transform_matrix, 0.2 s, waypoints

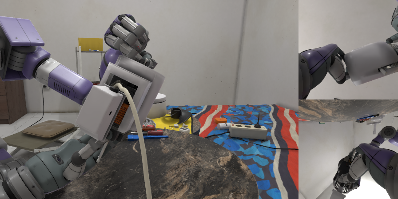R 702 109 241, 55 46 70, -41 88 -26, 76, tips 22 4 124, 21 95 126, 4 94 125, -13 93 121. L 740 150 356, 88 -23 -41, 2 89 -45, 0, tips 17 -36 106, 20 -52 108, 7 -44 68, -10 -41 60. Camera 960 -124 375, -60 77 -23, 79 62 2
right matrix: 0.729 -0.406 0.551 0.702 0.140 0.876 0.461 0.109 -0.670 -0.259 0.695 0.241; gripper: 0.076; thumb: 0.022 0.004 0.124; index: 0.021 0.095 0.126; middle: 0.004 0.094 0.125; ring: -0.013 0.093 0.121
left matrix: -0.467 0.024 0.884 0.740 -0.389 0.892 -0.230 0.150 -0.794 -0.451 -0.407 0.356; gripper: 0.000; thumb: 0.017 -0.036 0.106; index: 0.020 -0.052 0.108; middle: 0.007 -0.044 0.068; ring: -0.010 -0.041 0.060

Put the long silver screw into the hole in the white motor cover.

right matrix: 0.730 -0.406 0.550 0.702 0.140 0.877 0.460 0.109 -0.668 -0.259 0.697 0.243; gripper: 0.061; thumb: 0.020 0.065 0.105; index: 0.020 0.057 0.122; middle: 0.004 0.075 0.122; ring: -0.012 0.084 0.122
left matrix: -0.467 0.024 0.884 0.739 -0.389 0.892 -0.230 0.149 -0.794 -0.451 -0.407 0.357; gripper: 0.010; thumb: 0.017 -0.029 0.107; index: 0.018 -0.066 0.108; middle: 0.007 -0.044 0.071; ring: -0.010 -0.041 0.063
